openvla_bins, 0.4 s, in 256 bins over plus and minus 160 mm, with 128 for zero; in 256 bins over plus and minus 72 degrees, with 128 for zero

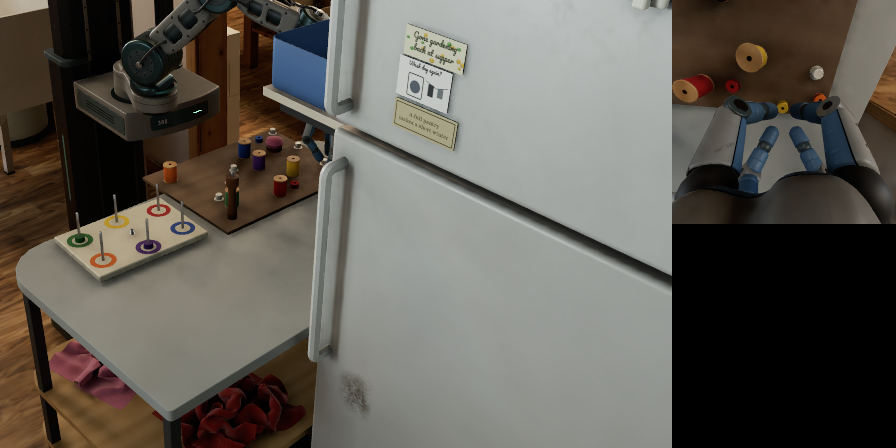R -13 -164 1948, -7 84 54, 99 -1 14, 30, tips 0 -24 158, 24 0 158, 0 25 157, -24 0 158. Camera 988, 7 -84 -54

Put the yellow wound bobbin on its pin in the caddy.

127 154 141 127 128 128 48 128 128 128 128 128 128 128 128 128 128 128 128
